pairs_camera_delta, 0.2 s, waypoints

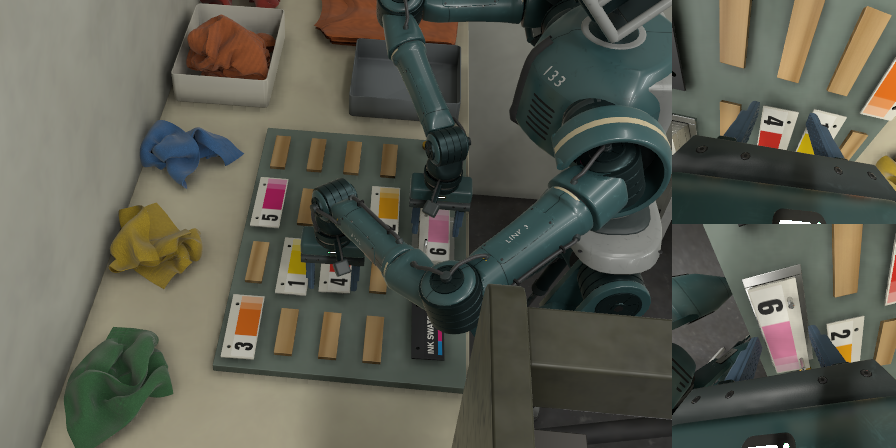R 190 7 1736, -2 69 73, -100 -8 5, 66. L -6 105 1652, -2 69 72, -100 -6 4, 66. Base. Camera 1334, 2 -69 -72

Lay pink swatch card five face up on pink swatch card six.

R: position x=-24 y=-23 z=-12 rotation rx=+0.1 ry=+0.0 rz=+0.0 | L: position x=+0 y=+0 z=+0 | base forward=+0 left=+0 turn_left=+0.0
